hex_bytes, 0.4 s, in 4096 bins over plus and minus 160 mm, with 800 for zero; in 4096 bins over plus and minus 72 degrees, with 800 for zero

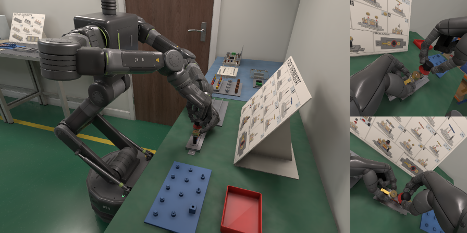R 84 397 669, -2 100 1, 95 2 -32, 17, tips 15 30 124, 24 63 125, 6 62 125, -10 42 58, -22 41 52. L 98 457 700, -55 47 -69, -78 0 62, 6, tips 15 -32 124, 15 -61 125, 7 -44 66, -10 -42 58, -22 -41 53. Base. Camera 491, 1 50 87, 100 -1 0

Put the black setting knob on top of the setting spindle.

7FC80480A800800800F92800800800800800800800800800800800800800800800800800800800800800FFF800800800800800800800800800800800800800800800800800800
